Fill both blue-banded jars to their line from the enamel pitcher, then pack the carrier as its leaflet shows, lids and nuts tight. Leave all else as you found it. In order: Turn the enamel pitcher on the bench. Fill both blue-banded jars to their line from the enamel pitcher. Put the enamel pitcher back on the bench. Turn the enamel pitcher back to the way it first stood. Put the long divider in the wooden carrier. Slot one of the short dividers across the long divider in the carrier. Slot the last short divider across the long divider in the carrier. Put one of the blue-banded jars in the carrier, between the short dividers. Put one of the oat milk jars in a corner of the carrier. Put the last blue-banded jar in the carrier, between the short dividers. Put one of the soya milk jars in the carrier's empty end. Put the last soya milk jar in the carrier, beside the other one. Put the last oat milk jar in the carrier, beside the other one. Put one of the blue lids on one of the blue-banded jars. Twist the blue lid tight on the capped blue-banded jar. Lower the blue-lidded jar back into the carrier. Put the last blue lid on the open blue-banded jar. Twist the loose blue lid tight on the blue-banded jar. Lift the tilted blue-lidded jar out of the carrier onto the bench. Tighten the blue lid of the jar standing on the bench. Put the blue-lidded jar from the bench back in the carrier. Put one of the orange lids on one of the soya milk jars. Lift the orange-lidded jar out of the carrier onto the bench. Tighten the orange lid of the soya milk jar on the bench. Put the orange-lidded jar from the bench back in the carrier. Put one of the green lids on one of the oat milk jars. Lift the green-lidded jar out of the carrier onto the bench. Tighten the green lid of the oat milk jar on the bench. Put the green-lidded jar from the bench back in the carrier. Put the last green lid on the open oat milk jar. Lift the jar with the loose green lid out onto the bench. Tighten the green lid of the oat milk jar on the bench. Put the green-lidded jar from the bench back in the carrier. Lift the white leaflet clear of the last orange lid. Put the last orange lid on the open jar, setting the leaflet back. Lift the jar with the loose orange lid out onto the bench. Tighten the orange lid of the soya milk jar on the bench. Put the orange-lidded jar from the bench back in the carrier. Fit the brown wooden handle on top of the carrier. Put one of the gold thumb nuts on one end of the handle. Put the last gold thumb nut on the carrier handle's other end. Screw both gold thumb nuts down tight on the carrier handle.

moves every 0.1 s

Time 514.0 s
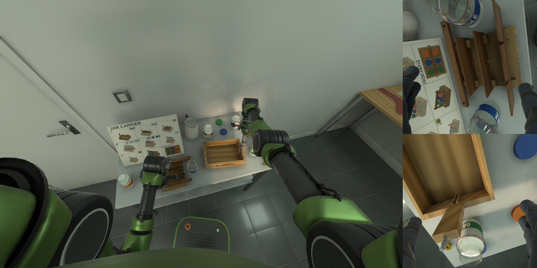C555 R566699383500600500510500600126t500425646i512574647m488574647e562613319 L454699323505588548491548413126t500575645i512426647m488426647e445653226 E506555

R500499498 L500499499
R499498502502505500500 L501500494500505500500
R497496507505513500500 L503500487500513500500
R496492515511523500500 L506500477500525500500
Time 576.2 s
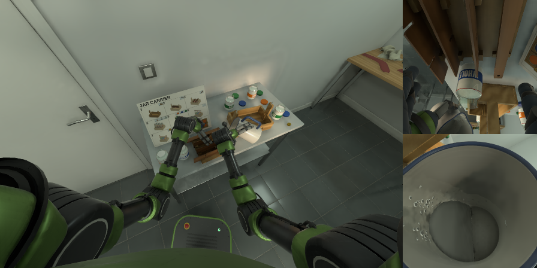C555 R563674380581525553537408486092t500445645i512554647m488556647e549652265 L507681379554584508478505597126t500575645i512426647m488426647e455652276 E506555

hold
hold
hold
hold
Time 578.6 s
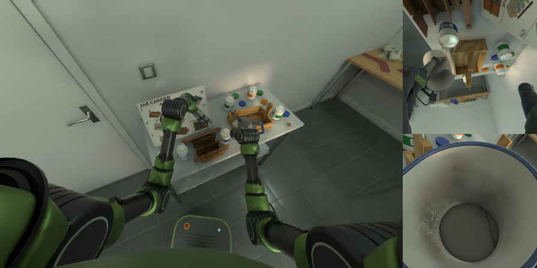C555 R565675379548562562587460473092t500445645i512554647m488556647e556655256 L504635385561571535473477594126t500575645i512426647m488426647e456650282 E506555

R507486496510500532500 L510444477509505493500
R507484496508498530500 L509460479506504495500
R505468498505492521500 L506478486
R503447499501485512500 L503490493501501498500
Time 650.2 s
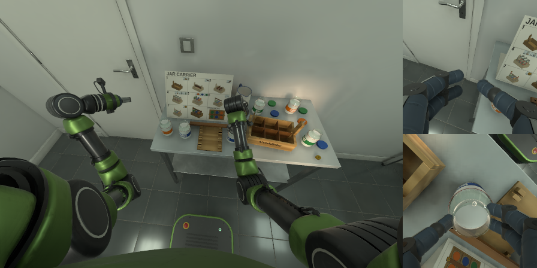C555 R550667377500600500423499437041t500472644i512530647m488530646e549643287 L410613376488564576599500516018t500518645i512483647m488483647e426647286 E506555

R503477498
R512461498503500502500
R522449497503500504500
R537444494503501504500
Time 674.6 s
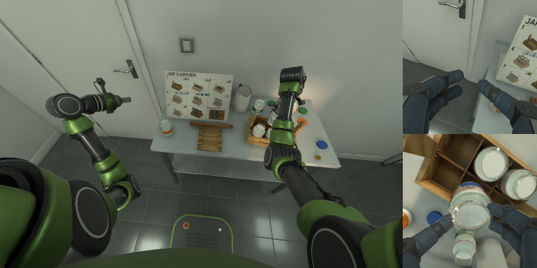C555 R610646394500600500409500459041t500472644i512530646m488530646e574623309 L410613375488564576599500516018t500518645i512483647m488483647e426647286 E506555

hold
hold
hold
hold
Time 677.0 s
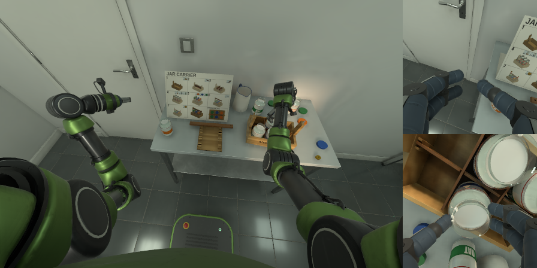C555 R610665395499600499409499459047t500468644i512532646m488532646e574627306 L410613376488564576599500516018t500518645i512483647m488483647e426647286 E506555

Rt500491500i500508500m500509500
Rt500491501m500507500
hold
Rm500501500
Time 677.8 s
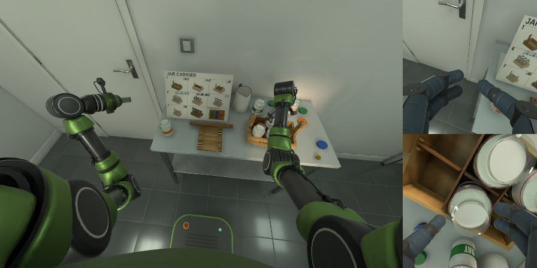C555 R610663394499600499409499459064t500459645i512540646m488540646e574627306 L410613376488564576599500516018t500518645i512483647m488483647e426647286 E506555

R500479498
R501485498
hold
hold
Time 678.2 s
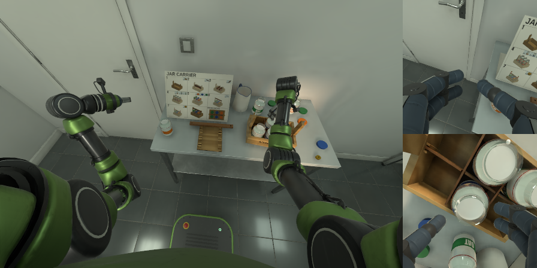C555 R610658394499600499409499459064t500459645i512540646m488540646e574626307 L410613376488564576599500516018t500518645i512483647m488483647e426647286 E506555

R500499499
hold
R498499500t500498500i500502500m500502500
R492496506501498500500
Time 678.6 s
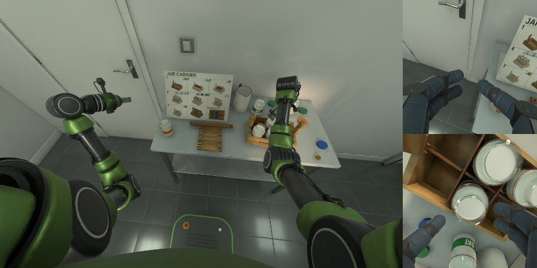C555 R610658394499600499409499459064t500459645i512540646m488540646e574626307 L410613376488564576599500516018t500518645i512483647m488483647e426647286 E506555

R483491515503496500500
R468485526506493500500
R455480534508491501500
R442477536508488501500
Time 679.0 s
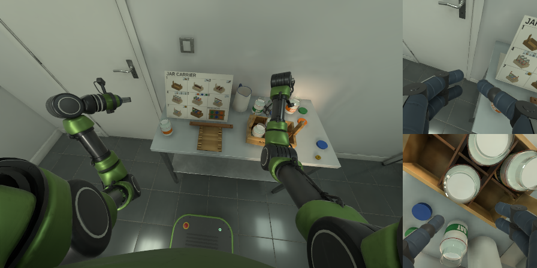C555 R601654402499600504412501453067t500457645i512541646m488541646e570624310 L410613376488564576599500516018t500518645i512483647m488483647e426647286 E506555

R434478533507486501500
R428481525505484501500
R425486518503483501500
R423491509502482501500
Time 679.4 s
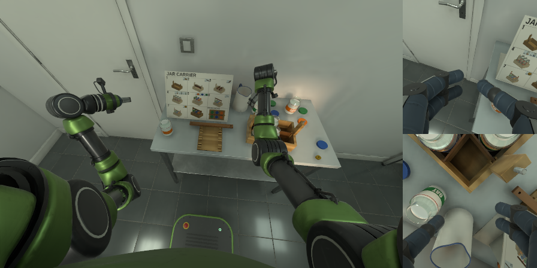C555 R578648412496599510422503438067t500457645i512541646m488541646e561620313 L410613375488564576599500516018t500518645i512483647m488483647e426647286 E506555

R422495502501482501500
R422500495500482501500
R422502491499481501500
R422506487498481501500
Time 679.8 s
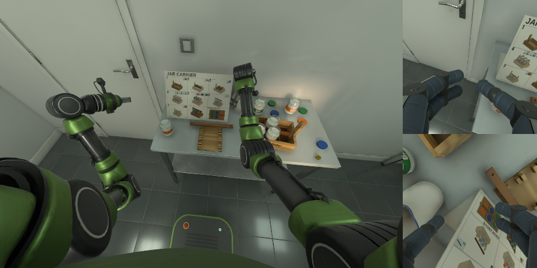C555 R550647412494599509437503423067t500457645i512541646m488541646e551622312 L410613375488564576599500516018t500518645i512483647m488483647e426647286 E506555

R422507485498481501500
R423507484498481501500
R423507484498482502500
R424507485498482502500
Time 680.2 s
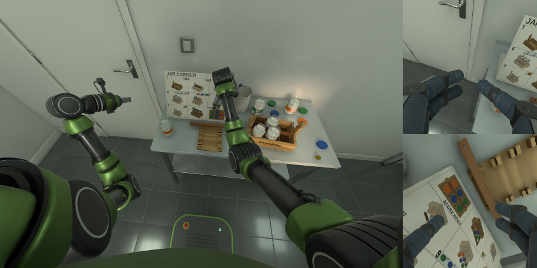C555 R523650407492600505456501410067t500457645i512541646m488541646e540623309 L410613375488564576599500516018t500518645i512483647m488483647e426647286 E506555

R423508485499482502500
R423507484499482502500
R423508483499482502500
R423508482500482502500
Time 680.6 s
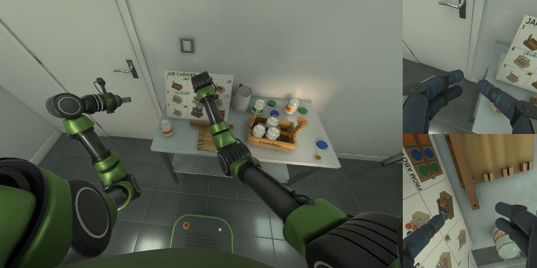C555 R497652402489599501476498403067t500457645i512541646m488541646e530621307 L411613376488564576599500516018t500518645i512483647m488483647e426647286 E506555

R424508482500482502500
R424508482500482502500
R424507482501482502500
R425508482501482502500
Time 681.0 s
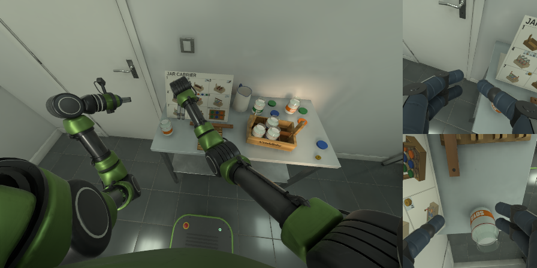C555 R470656397488599498497498400067t500457645i512541646m488541646e519617306 L411613376488564576599500516018t500518645i512483647m488483647e427647286 E506555

R430506482502484502500
R443505485501487502500
R458503488501490501500
R477501493
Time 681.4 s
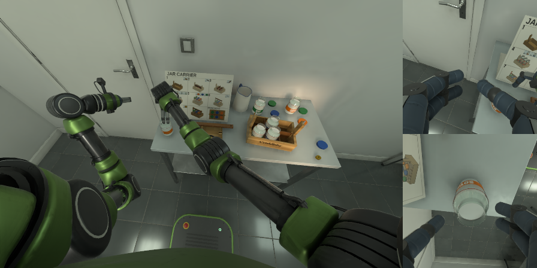C555 R449658392487599497514499401067t500457645i512541646m488541646e510609306 L411613376488564576599500516018t500518645i512483647m488483647e427647286 E506555

hold
hold
hold
hold
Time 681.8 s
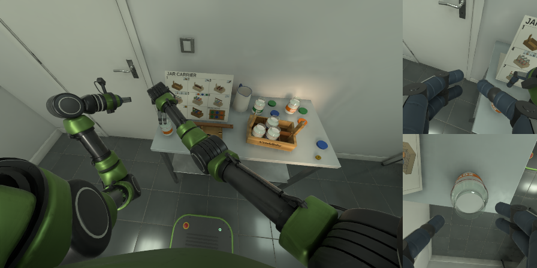C555 R446658391487599497516499401067t500457645i512541646m488541646e508608306 L411613376488564576599500516018t500518645i512483647m488483647e427647286 E506555

hold
hold
R502508499501500501500t500503500i500498500m500498500
R503517499t500507499i500494500m500494500
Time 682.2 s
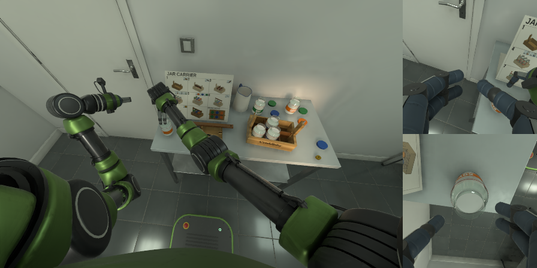C555 R446659391487599497516500401067t500458645i512541646m488541646e508608305 L411613376488564576599500516018t500518645i512483647m488483647e427647286 E506555

R504523499t500503500i500497500m500497500
R503522499t500499500i500501500m500500501
R502515499i500502500m500502500
hold
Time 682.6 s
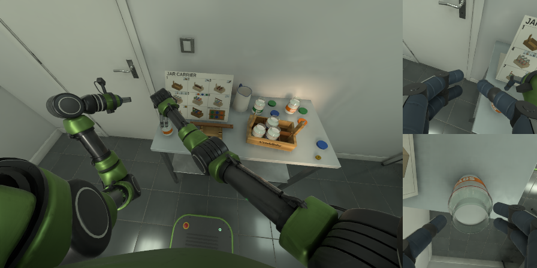C555 R447666391486599498516500401062t500460645i512539646m488539647e509609305 L411613376488564576599500516018t500518645i512483647m488483647e427647286 E506555

hold
Rt500504500i500496500m500496500
Rt500512500i500488500m500488500
Rt500512500i500488500m500488500
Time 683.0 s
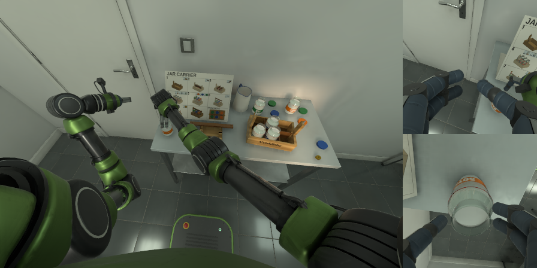C555 R447667391486599498516500401055t500463645i512536646m488536647e509609305 L411613376488564576599500516018t500518645i512483647m488483647e427647286 E506555

Rt500512500i500488500m500488500
Rt500505499i500496499m500496499
Rt500518494i500486496m500486496
Rt500530487i500477492m500476492
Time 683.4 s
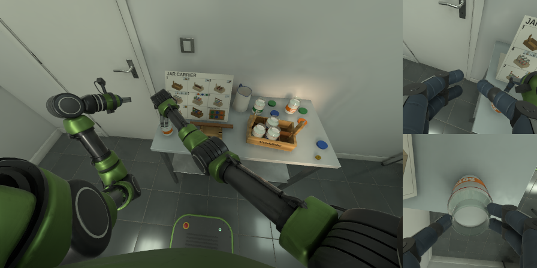C555 R447667391486599498516500401044t500470645i512530646m488531647e509609305 L411613376488564576599500516018t500518645i512483647m488483647e427647286 E506555

Rt500533485i500474491m500474491
Rt500534486i500472491m500471491
Rt500533486
hold
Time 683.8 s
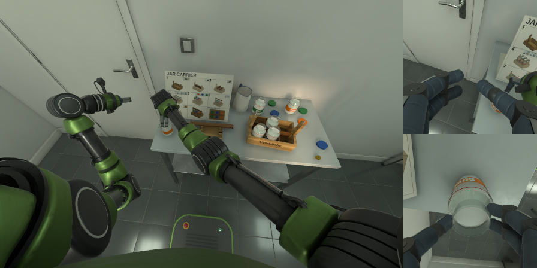C555 R447667391486599498516500401042t500471644i512530646m488530646e509609305 L411613376488564576599500516018t500518645i512483647m488483647e427647286 E506555

Rm500471490
hold
hold
hold
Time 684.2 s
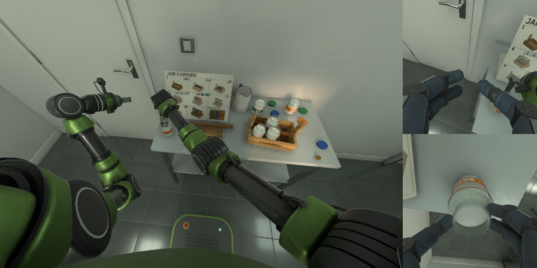C555 R447667391486599498516500401042t500471644i512530646m488530646e509609305 L411613376488564576599500516018t500518645i512483647m488483647e427647286 E506555

hold
hold
R502498499
hold
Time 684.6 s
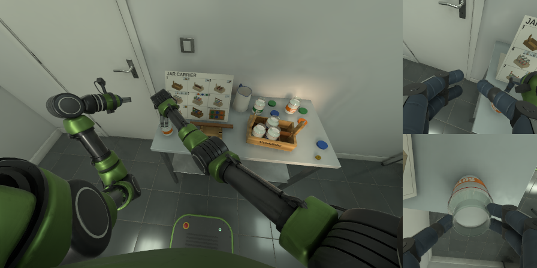C555 R447667391486599498516500401042t500471644i512530646m488530646e509609305 L411613376488564576599500516018t500518645i512483647m488483647e427647286 E506555

hold
R502489499
R505480501501501501500
R518475508501504503500
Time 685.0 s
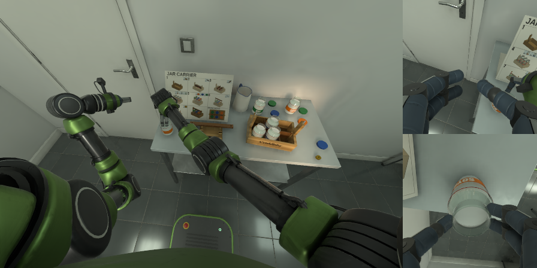C555 R447665391486599498516500401042t500471644i512530646m488530646e510610305 L411613375488564576599500516018t500518645i512483647m488483647e427647286 E506555

R534475516500508504500
R552478523499512506500
R562478527498514507500
R568480527498516506500
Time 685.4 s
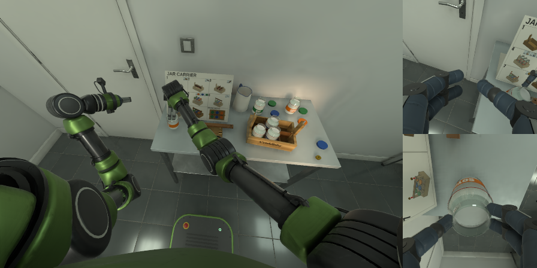C555 R461658398480598499504500400042t500471644i512530646m488530646e518614307 L411613375488564576599500516018t500518645i512483647m488483647e427647286 E506555

R570479525498516505500
R570480522497516504500
R571479519497516504500
R572479517497516503500
